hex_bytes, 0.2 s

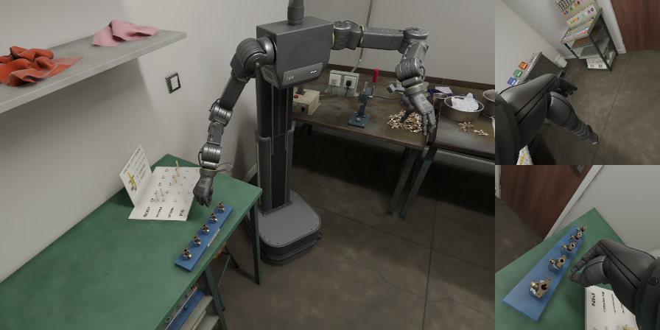R -203 785 725, 0 100 0, -42 0 -91, 0, tips 13 32 105, 14 45 106, 5 37 61, -8 34 54, -18 33 49. L 578 565 862, 0 100 0, -44 0 90, 81, tips 13 10 103, 18 -89 104, 3 -90 105, -11 -90 102, -24 -88 86. Base. Camera 880, -4 64 77, 100 6 0

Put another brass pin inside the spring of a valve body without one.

88887C7F0800800800FFF800800800800800800800800800800800800800800800800800800800800800000800800800800800800800800800800800800800800800800800800
